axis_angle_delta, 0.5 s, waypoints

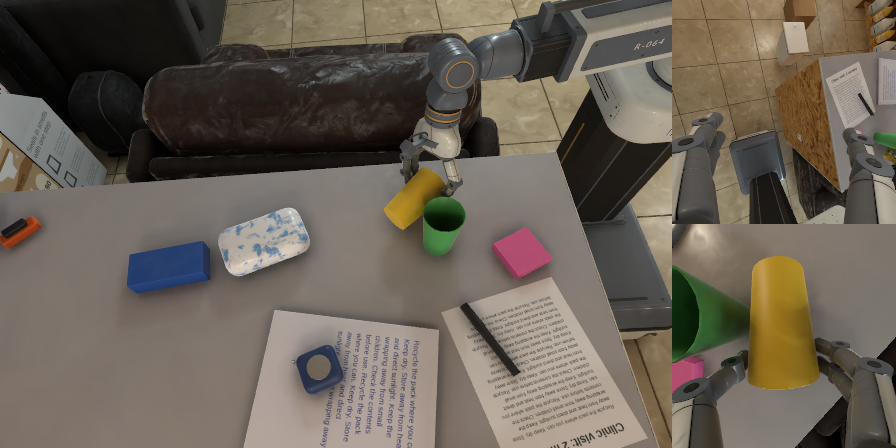R 189 -653 63, 26 -11 -96, -78 -61 -15, 64, tips 0 -43 145, 12 39 147, -12 39 147. L 546 -54 318, 22 -34 -92, -25 -93 28, 126, tips 0 75 145, 12 -74 147, -12 -74 147. Camera 670 -778 777, -50 -7 -87, 2 100 -9

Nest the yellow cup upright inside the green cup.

right position: -1.8 -2.3 5.0; rotation: 0.02 0.77 0.64 21.3; gripper: 5.0; thumb: 0.0 1.4 -0.1; index: 0.0 -1.2 -0.1; middle: 0.0 -1.2 -0.1
left position: 0.0 0.0 0.0
